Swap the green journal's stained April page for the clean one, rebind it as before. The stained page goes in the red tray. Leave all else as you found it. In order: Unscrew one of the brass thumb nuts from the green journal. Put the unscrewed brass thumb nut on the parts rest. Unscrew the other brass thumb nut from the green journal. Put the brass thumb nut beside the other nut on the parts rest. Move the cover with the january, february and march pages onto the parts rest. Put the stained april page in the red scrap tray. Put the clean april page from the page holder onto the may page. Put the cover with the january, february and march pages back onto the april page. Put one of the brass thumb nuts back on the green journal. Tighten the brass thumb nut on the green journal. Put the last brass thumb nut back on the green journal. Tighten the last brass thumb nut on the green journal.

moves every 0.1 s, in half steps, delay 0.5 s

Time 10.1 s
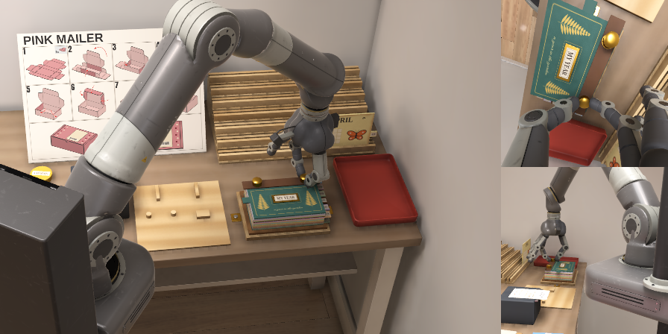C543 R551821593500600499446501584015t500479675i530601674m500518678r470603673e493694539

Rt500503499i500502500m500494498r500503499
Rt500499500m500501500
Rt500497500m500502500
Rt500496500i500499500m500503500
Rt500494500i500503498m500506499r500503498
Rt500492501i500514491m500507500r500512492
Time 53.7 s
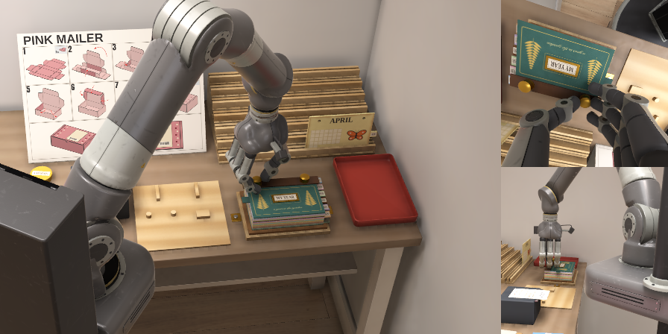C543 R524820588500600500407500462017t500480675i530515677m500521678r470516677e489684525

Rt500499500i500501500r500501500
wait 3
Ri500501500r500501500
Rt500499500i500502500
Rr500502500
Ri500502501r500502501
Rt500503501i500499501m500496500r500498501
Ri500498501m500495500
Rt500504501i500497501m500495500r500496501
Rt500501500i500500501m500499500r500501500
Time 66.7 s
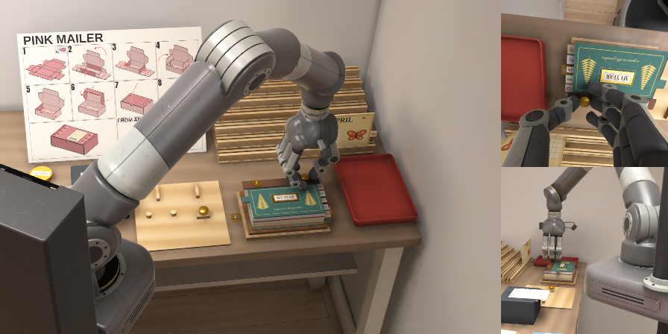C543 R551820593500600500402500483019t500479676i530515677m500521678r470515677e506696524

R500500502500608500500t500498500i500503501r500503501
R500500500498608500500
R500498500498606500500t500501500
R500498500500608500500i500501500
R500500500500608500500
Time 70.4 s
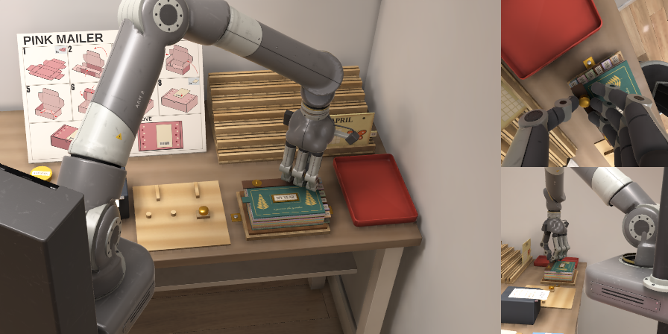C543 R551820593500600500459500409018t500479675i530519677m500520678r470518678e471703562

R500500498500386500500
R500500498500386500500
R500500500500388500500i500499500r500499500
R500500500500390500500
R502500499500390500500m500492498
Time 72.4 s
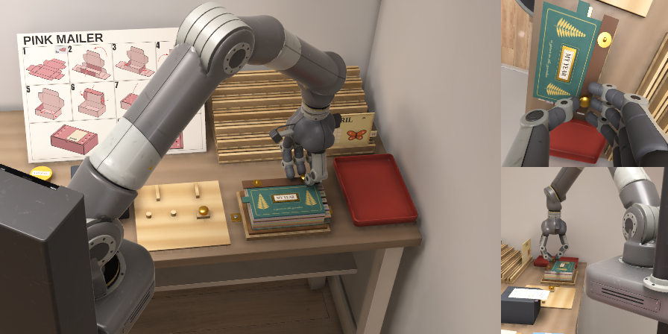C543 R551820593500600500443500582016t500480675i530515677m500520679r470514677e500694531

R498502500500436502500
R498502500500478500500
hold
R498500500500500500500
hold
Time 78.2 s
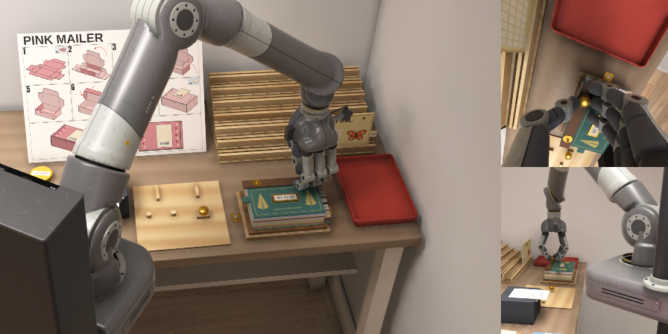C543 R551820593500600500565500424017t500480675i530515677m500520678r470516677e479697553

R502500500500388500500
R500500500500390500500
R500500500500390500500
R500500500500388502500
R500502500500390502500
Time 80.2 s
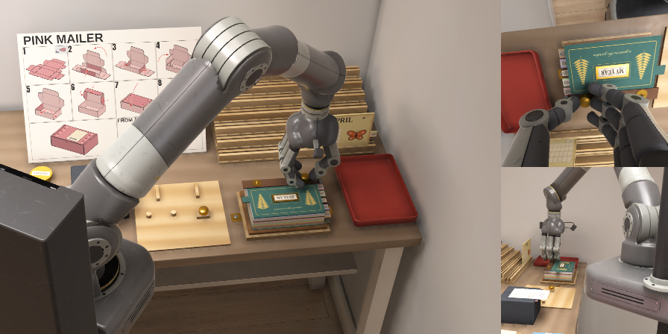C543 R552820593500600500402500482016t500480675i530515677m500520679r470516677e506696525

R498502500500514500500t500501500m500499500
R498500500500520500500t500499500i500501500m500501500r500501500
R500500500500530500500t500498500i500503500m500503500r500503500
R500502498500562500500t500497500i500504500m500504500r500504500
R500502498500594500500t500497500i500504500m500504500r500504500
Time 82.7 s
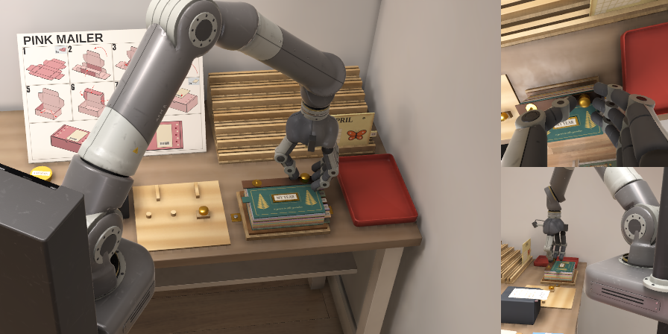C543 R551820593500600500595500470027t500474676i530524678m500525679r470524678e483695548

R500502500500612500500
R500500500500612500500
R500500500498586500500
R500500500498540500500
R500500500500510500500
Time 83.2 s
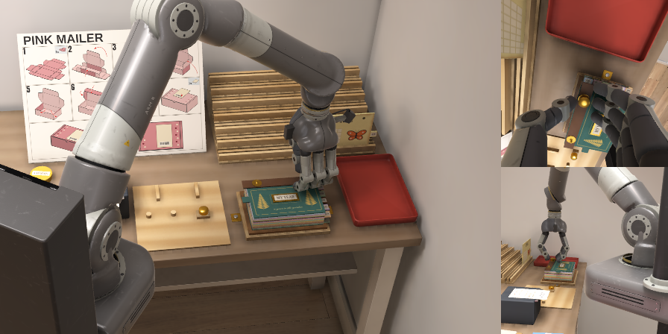C543 R551820593500600500518500402027t500474676i530524678m500525679r470524678e475699557

hold
hold
Rt500505500i500496500m500494499r500495500
hold
Rm500494499
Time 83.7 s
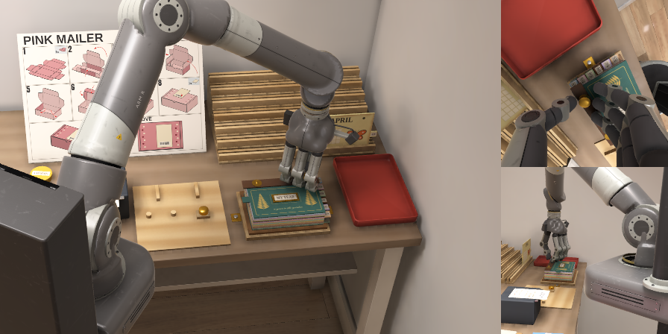C543 R551820593500600500457500410027t500474676i530524678m500525679r470524678e471703562

Rt500504500i500496500m500496500r500496500
Rt500501500i500501500m500499500r500499500
Rt500504499i500499500
Rt500507497i500499499m500496498r500498499
Rt500508497i500497499m500495498r500497499
R500500498500474500500
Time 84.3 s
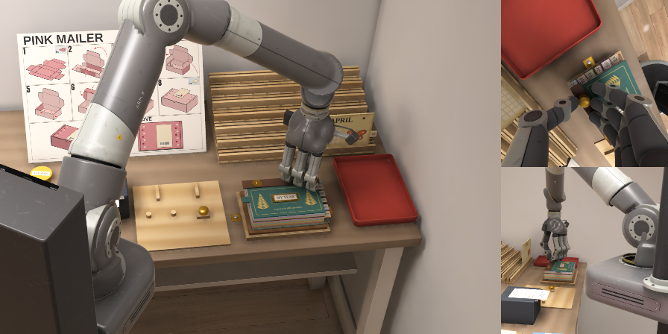C543 R551820593500600500458500409019t500478676i530519678m500520678r470518678e471703562

R500500498500426500500t500508497i500497499m500494498r500497499
R500500498500394500500i500498500
R500500498500384500500
R500500498500382500500t500507498
R500500498500382500500
R500498498500384500500
R502500499500386500500m500493498
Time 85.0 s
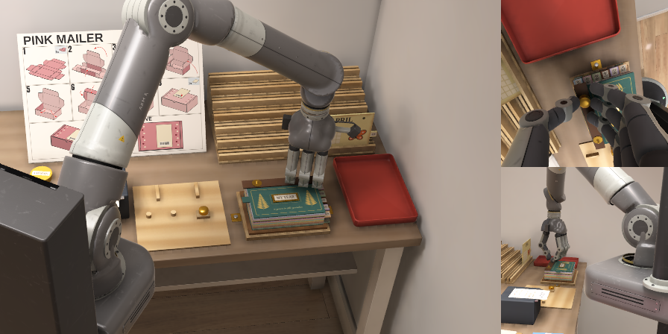C543 R551820593500600500505500400017t500480675i530516676m500520678r470515677e474700558

R502500500500390500500
R502500500500390500500
R502500500500390500500
R502500500500390502500
R502500500500390502500
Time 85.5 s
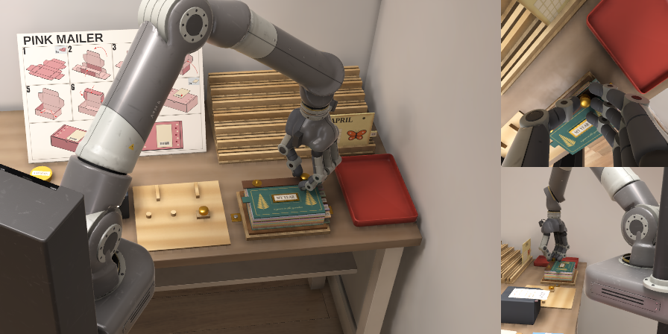C543 R551820593500600500592500461017t500480675i530516677m500520678r470514677e482695549

R502500500502390500500
R500500502502388500500
R500500502500388500500
R500500502500390500500
R500500502500390500500
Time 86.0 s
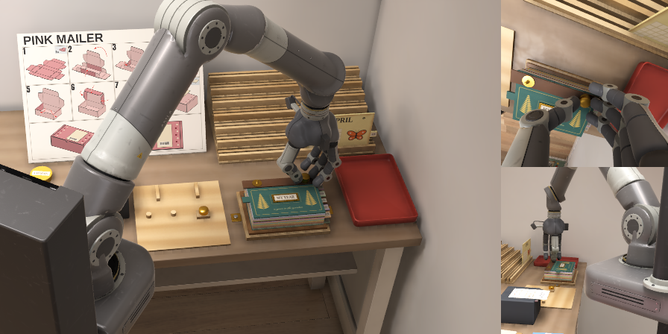C543 R551820593500600499579500561017t500480675i530516677m500520678r470514677e490694541

R500502502500390500500
R500500502500392500500
R498500501500394500500
R498502500500394502500
R498502500500394502500
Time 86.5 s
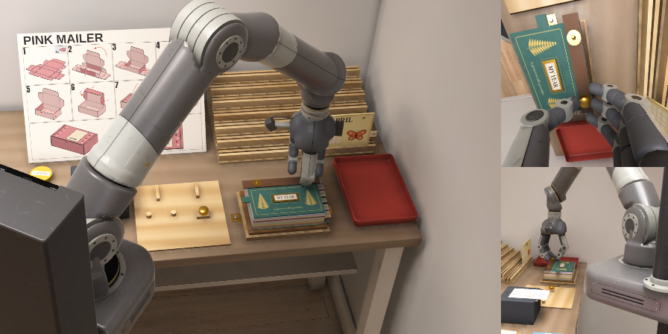C543 R551820593500600500484500599017t500480675i530516677m500520678r470514677e497693534

R498500501500394500500
R498500500500394500500
R498502500500412500500
R498502500500454500500
R498500500500488500500
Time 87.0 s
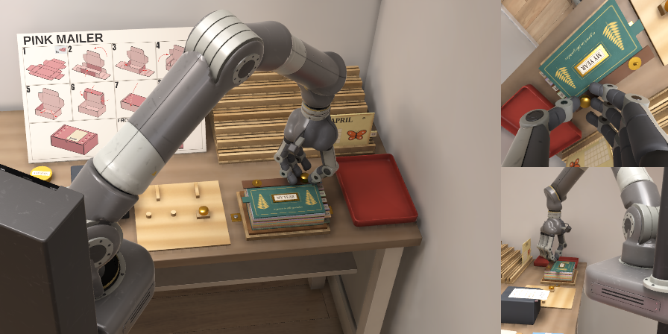C543 R552820593500600500407500537017t500480675i530516677m500520678r470514676e503695527

hold
hold
R498502500500506500500t500504499m500496499
R498502500500514500500t500501500m500499500
R498500500500522502500t500499500i500501500m500501500r500501500
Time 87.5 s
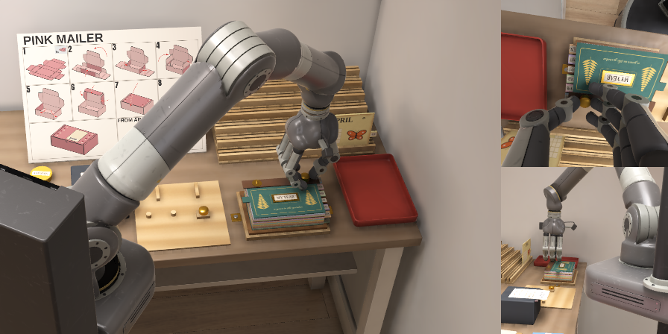C543 R551820593500600500403500475017t500480675i530516677m500520678r470514676e507696524

R499500498500532502500t500497500i500503500m500503500r500503500
R500502500500562500500t500497500i500505500m500504500r500505500
R500502500500592500500t500497500
R500500500500604500500i500503500r500503500
R500500498498608500500t500498499
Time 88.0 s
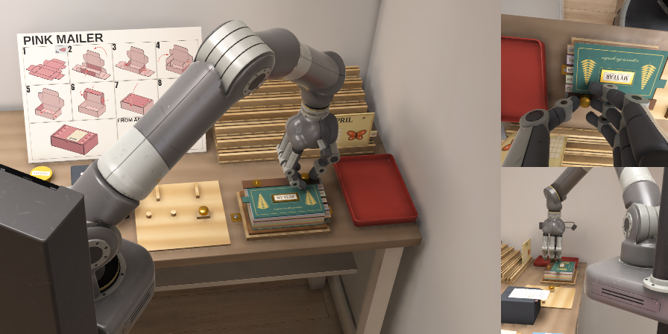C543 R551820593500600500401500484019t500479676i530516677m500521678r470514676e506696524

R500500500500608500500t500498499
R500498502500608500500
R500498500500608500500i500501501r500503501
R500500500500608500500t500499501i500502501r500504501
R500500500500606500500i500503501
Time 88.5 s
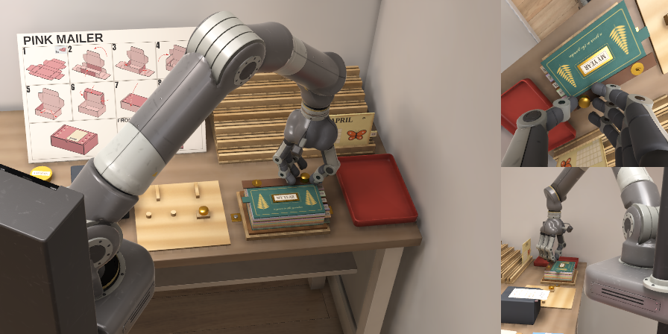C543 R551820593500600500422500563025t500475676i530521677m500524678r470519677e501695529

R500500500500606500500
R500500500500608500500
R500500500500610500500r500501501
R500500500500612500500
R500500500500612500500
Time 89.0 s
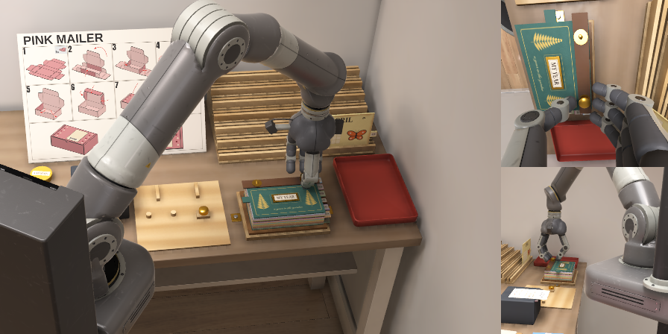C543 R551820593500600500514500599028t500473676i530523678m500524678r470523677e495693536

R500500500498614500500
R498500500500614500500
R498500500500612500500
R500500498500612500500
R502500500500612500500
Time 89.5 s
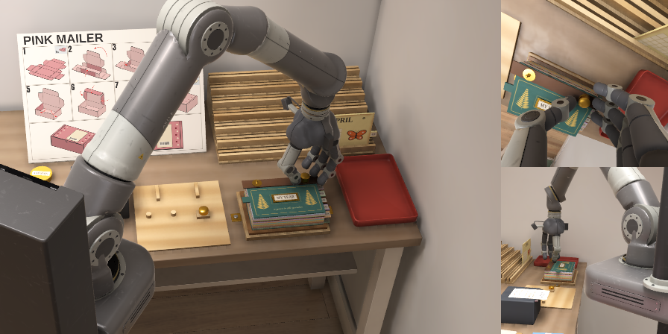C543 R551820593500600500594500535028t500473676i530524678m500524678r470524678e488694543

R500500500500612500500
R500500500498612500500
R498500500498612500500
R500500502500612498500
R500500500500614500500e475520529
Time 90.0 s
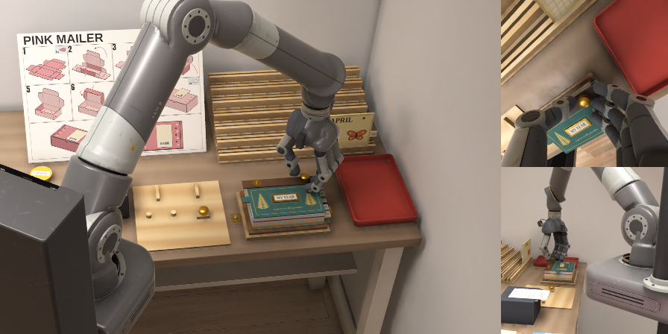C543 R551820593500600500574500433028t500473676i530524678m500524678r470524678e480697551

R500500500500588500500
R500502500500540500500
hold
hold
Rt500505500i500496500m500495500r500495500
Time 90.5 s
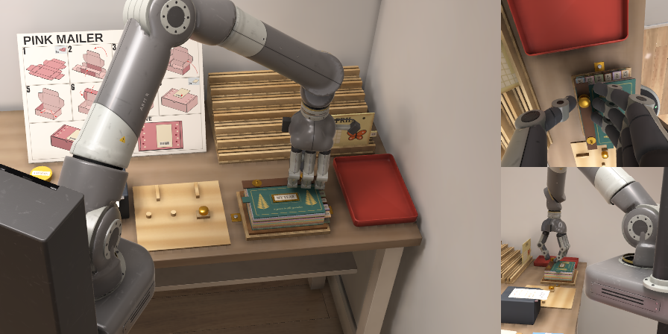C543 R551820593500600500474500403028t500473676i530524678m500524678r470524678e472702560

Rr500494500
Rt500505500i500495500m500495500r500494500
Rt500505500i500495500m500495500r500496500
Rt500503499i500499500m500498499r500499499
Rt500505497i500499499m500497498r500498498
R500500500500492500500t500508497i500499499m500495498r500497499
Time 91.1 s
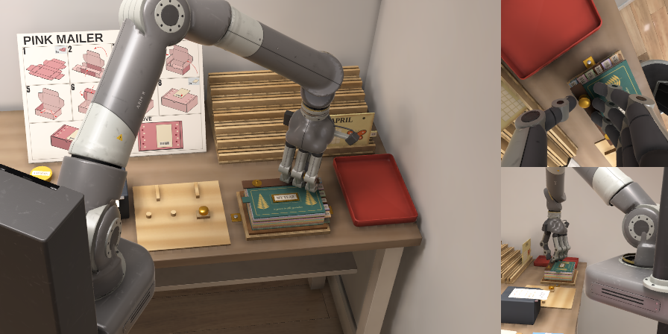C543 R551820593500600500458500409024t500475676i530523678m500523678r470522678e471703562

R500500498500450500500r500498499
R500498498500406500500i500498500m500494499r500498500
R500498498500388500500
R500500498500384500500t500507498m500493498r500498500
R500498498500382500500i500499500
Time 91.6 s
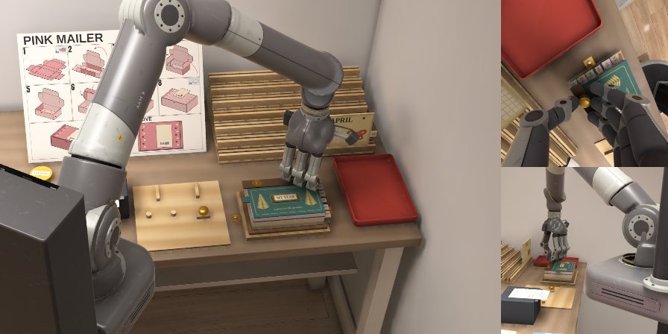C543 R551820593500600500459500409018t500479676i530518677m500520678r470517677e471703562

R502498499500384500500m500492498
R500500500500386500500t500507498i500499500
R502500500500388500500
R502500500502390500500
R502500500502390500500t500506498
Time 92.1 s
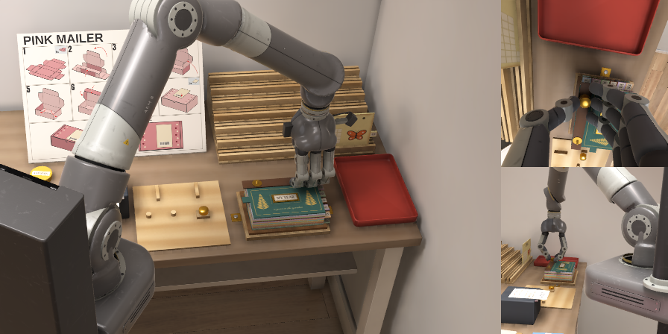C543 R551820593500600500548500412017t500480675i530516677m500521678r470514677e479697553

R500500500500388500500m500494498
R500500500500390500500t500506498
R502500500500390502500t500505498i500501500r500501500
R502500500500390502500m500493498
R500500502500388500500
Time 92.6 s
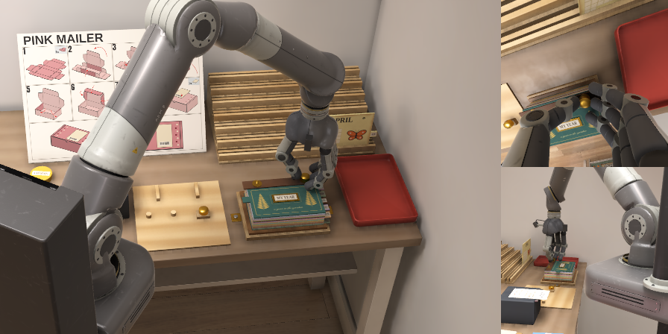C543 R551820593500600500600500502017t500480676i530515677m500520679r470513677e486694544

R500500502500388500500
R500500500500390500500t500506498i500499500r500499500
R500500500500390500500t500507498
R498500500500390500500
R498500500500392500500
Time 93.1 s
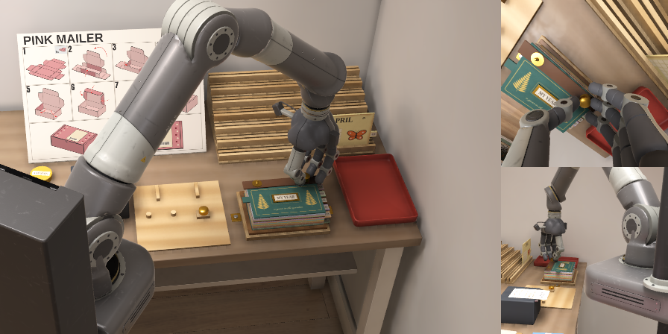C543 R551820593500600500546500589017t500479676i530516677m500520679r470514677e493693537

R500500500500394502500t500505498
R500500502500396502500i500501500r500501500
R498500500500396500500t500504499
R498500500500394500500
R498502500500398500500
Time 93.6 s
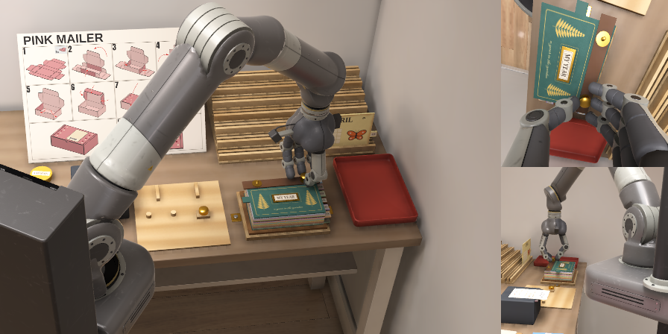C543 R551820593501600500444500583017t500480676i530515677m500520679r470513677e500694530

R500502500500432500500t500506498
R500500500500474500500
R500500500
hold
hold
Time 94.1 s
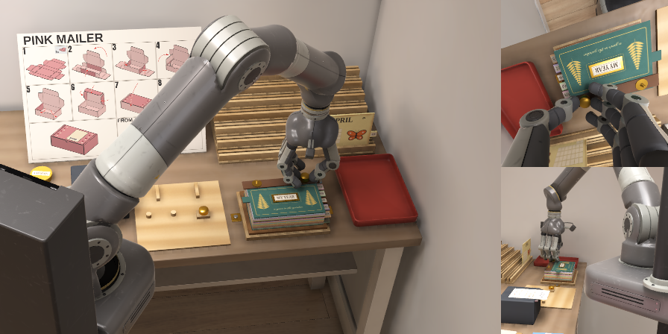C543 R551820593500600500400500497018t500479676i530516677m500520679r470514677e506696524

Rt500505498m500495498
Rt500502499m500498499
Rt500499500m500501500
R500502500t500498500i500502500m500502500r500502500
Rt500497500i500504500m500503500r500504500
Rt500496500i500505500m500504500r500505500
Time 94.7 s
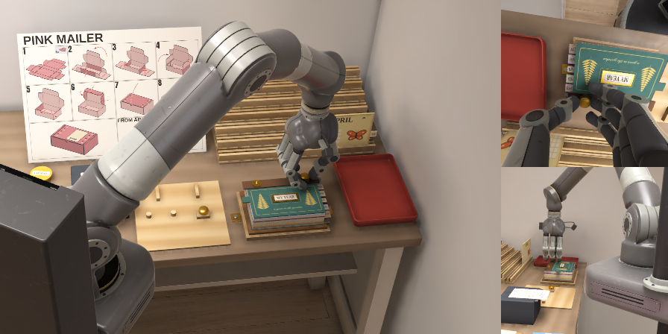C543 R551820593500600500403500476019t500478676i530516677m500521679r470514677e507696524

Rt500496500m500504500
Rt500496500m500504500
Rt500496500
hold
Rm500502501
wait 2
Rt500504500i500497501m500495500r500498501
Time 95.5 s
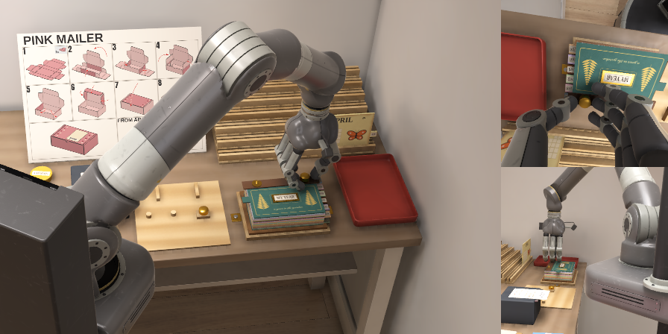C543 R551820593500600500403500476028t500473676i530521677m500525678r470519677e507697524

Rt500505500m500494500
Ri500497501m500494500
Rt500505500i500497500m500494499
Rt500505500r500499500
Rt500502499m500498499
Rt500504498i500498499m500497499r500498499
Rt500507497i500496499m500495498r500496499
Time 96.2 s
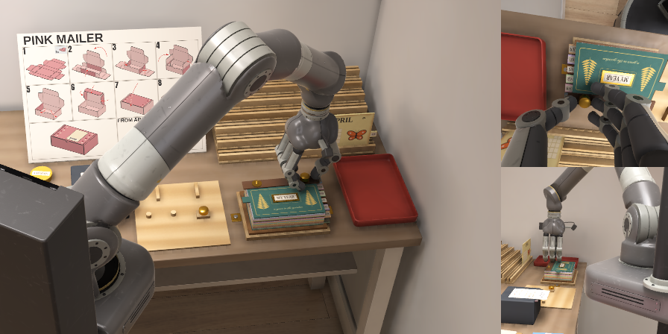C543 R551820593500600500403500476022t500476676i530519678m500521679r470518678e507697524

hold
R500498500i500497499m500494498
R500496500t500506498m500493498
R498492500r500499500
R498490500i500499500
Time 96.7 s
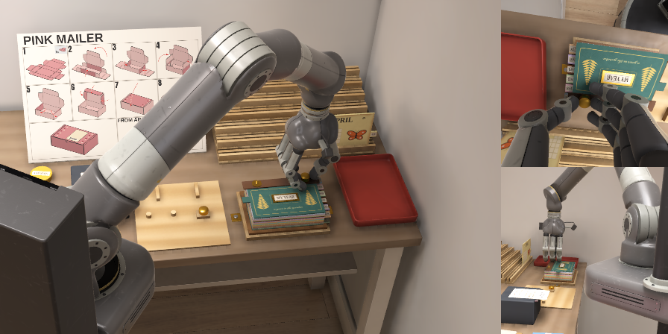C543 R551820593500600500403500476018t500479675i530516678m500520678r470516677e507697524

R500490500m500492498
R502492500
Rr500499500
R498498500
hold
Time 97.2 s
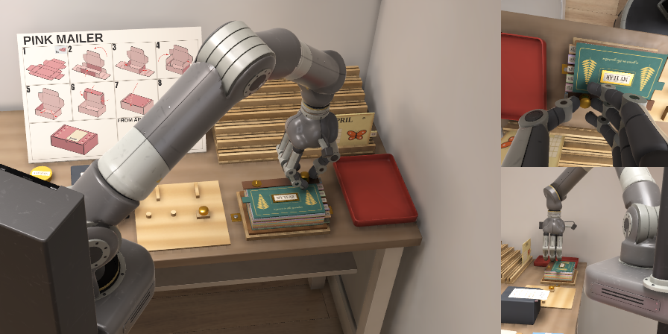C543 R551819593500600500403500476017t500480675i530513677m500521678r470513677e506696523

hold
R500492500500510500500
R497484497500522500500t500505499
R479486493500530500500t500504499
R456494486500538500500
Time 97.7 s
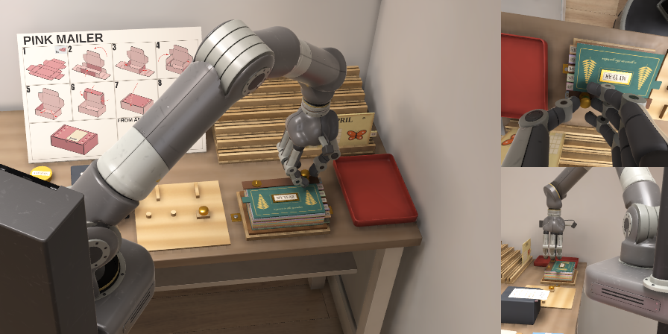C543 R551818593500600500403500476017t500480675i530512677m500521679r470512677e506695523

R431498478500554500500
R412498472500568500500
R401498467500576500500r500501500
R397500466500578502500
R397500466500580502500t500503499
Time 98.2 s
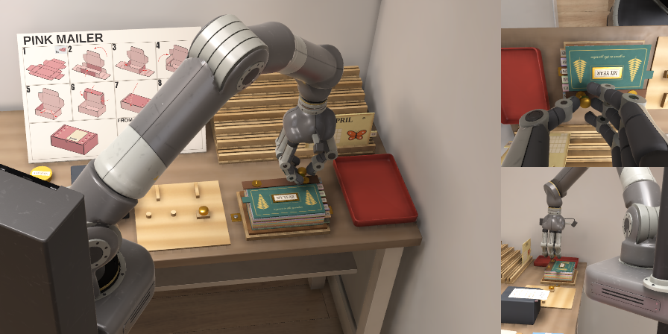C543 R546816591500600500400500498017t500480675i530512677m500521679r470512677e501691523

R399500466498580501500
R399498468498576501500
R404500470500572502500t500504499
R422512474500562500500
R443528481500548502500
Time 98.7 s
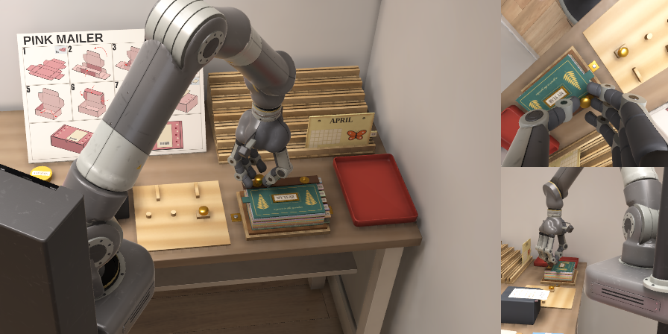C543 R520816583500600501424500564017t500480675i530512677m500521679r470513677e483679520

R469550491500530502500
R490564498500516502500
R498554500
R500534500500502500500
R500514500
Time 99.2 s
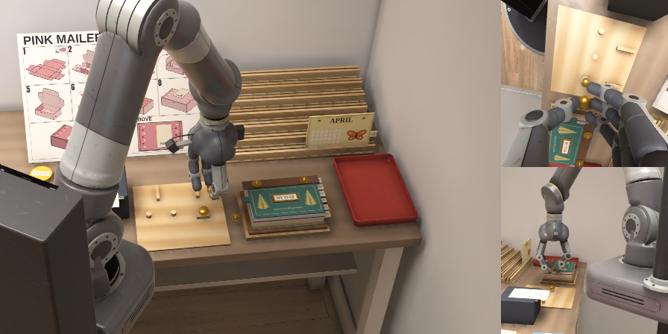C543 R496818575500600500476500597017t500479675i530512677m500520679r470513677e469673519

R500504500
R500500500
hold
Rt500503499m500495498
Rt500501500m500498500
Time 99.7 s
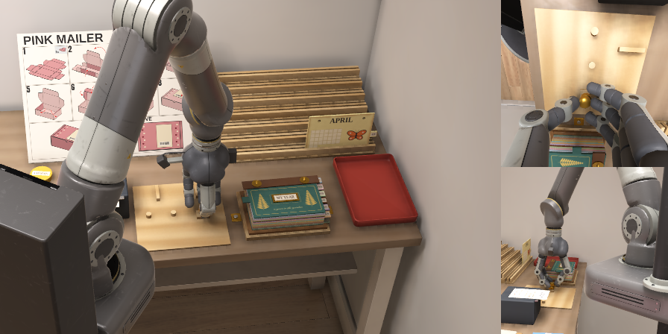C543 R495830575500600500483500599017t500479675i530512677m500520679r470513677e474678527

Rt500499500i500501500m500501500r500501500
Rt500498500i500503500m500502500r500503500
Rt500496500i500504500m500503500r500504500
Rt500495500i500505500m500504500r500505500
Rt500488500i500516501m500511500r500515501
Rt500481500i500519501m500518499r500523501
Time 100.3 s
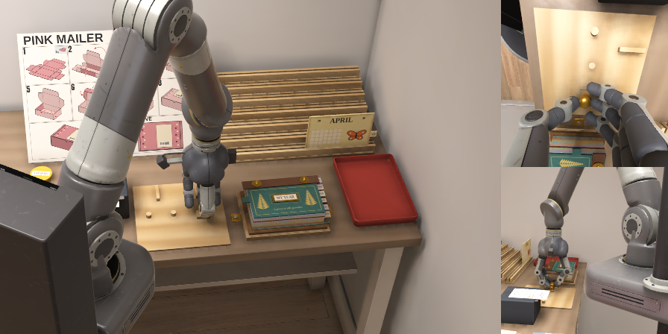C543 R495830575500600500483500599019t500479676i530512677m500521679r470513677e474678526

Rt500475500i500526501m500520499r500523501
Rt500472500i500524502m500523500r500528501
Rt500470500i500528501m500528500r500528501
Rt500469500i500530500m500530500r500532500
Rt500479499i500525498r500523499
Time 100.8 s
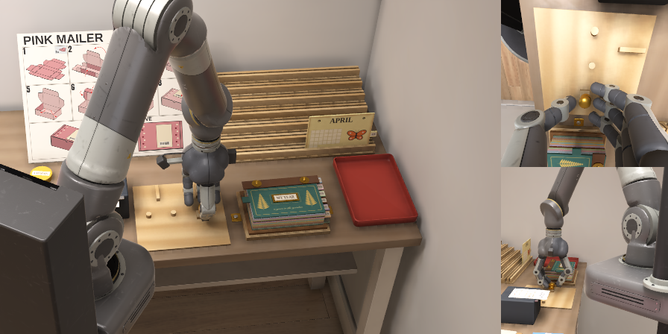C543 R495830575500600500483500599040t500468676i530526678m500531679r470527678e474678526

Rt500488499i500516499
Ri500507499
hold
hold
hold
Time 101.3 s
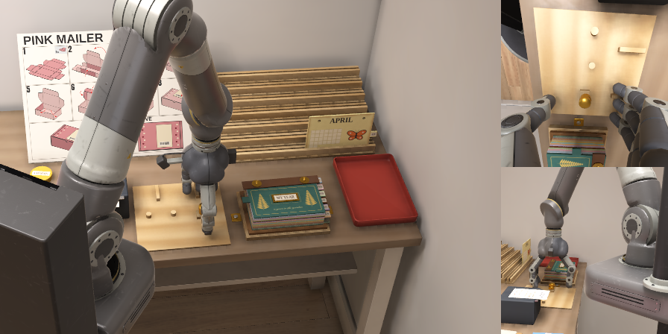C543 R495830575500600500483500599119t500428677i530567679m500571679r470570679e474678526

hold
R500498500
R500496500
R500488500
R500480500
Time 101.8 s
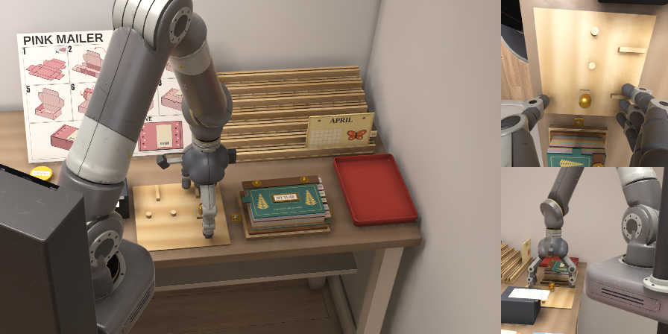C543 R495830575500600500483500599127t500424676i530574678m500574678r470574678e474678526

R500474500
R500470500
R500470500
R502470500
R506470499
R510472500
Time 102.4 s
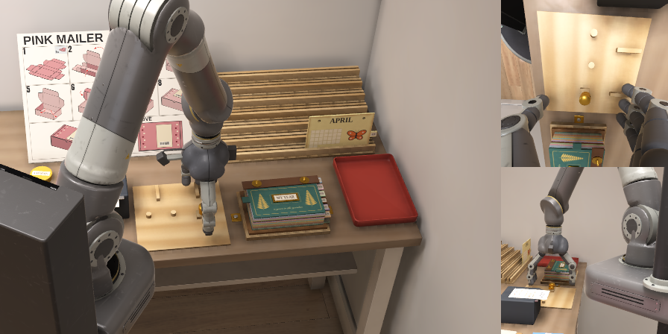C543 R495826575500600500483500599127t500424676i530574678m500574678r470574678e472676524

R516476502
R522482503
R528490504
R530496505
R530498503
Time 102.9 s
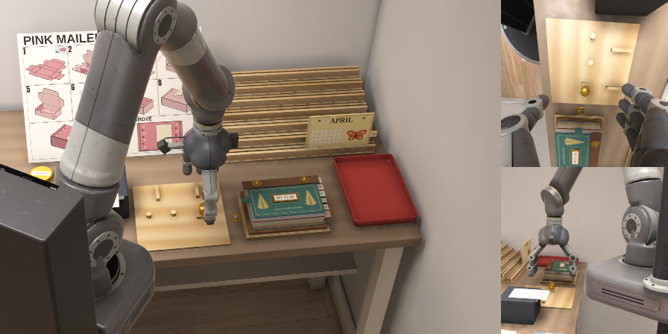C543 R496818575500600500483500599127t500424676i530574678m500574678r470574678e468673518

R530498503
R530500503
R532502503
R532500505502500500500
R530500505
